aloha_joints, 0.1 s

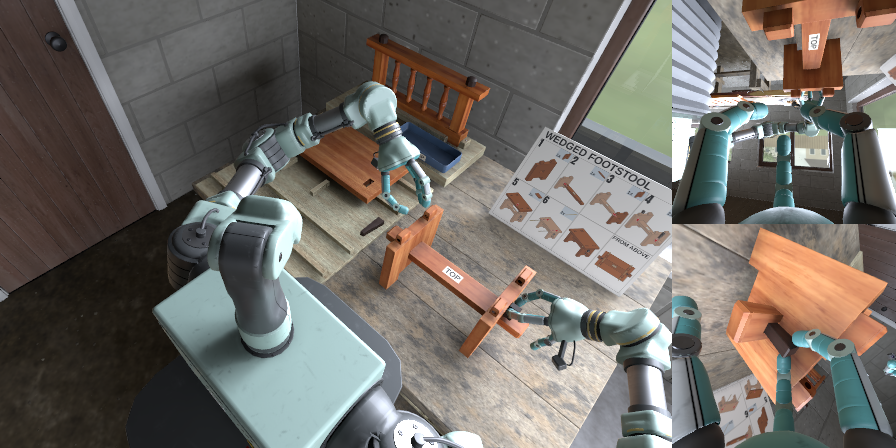R joints 65 52 -66 81 -86 85 85, 535 -223 947, 0 74 -68, 3 67 74, 77, tips 0 -100 137, 17 10 147, -17 9 146. L joints 73 37 -50 94 -98 103 44, 490 74 1117, -16 -75 -64, 91 15 -40, 44, tips 0 30 147, 26 -15 147, -26 -15 146. Torso joints 386. Base. Camera -78 -211 1790, 46 43 -78, 70 -71 2
[1.274, 0.638, -0.866, 1.636, -1.709, 1.806, 0.776, 0.31, 0.000, 0.030, 0.147, 0.026, -0.015, 0.147, -0.026, -0.015, 0.146, 1.127, 0.914, -1.160, 1.413, -1.496, 1.488, 1.486, 0.54, 0.000, -0.100, 0.137, 0.017, 0.010, 0.147, -0.017, 0.009, 0.146, 0.386, 0.000, 0.000, 0.000]

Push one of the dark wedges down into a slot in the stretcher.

[1.274, 0.638, -0.866, 1.636, -1.709, 1.806, 0.775, 0.31, 0.000, 0.030, 0.147, 0.025, -0.015, 0.146, -0.026, -0.015, 0.146, 1.185, 0.924, -1.173, 1.459, -1.539, 1.510, 1.548, 0.54, 0.000, -0.102, 0.136, 0.017, 0.010, 0.147, -0.017, 0.009, 0.147, 0.386, 0.000, 0.000, 0.000]
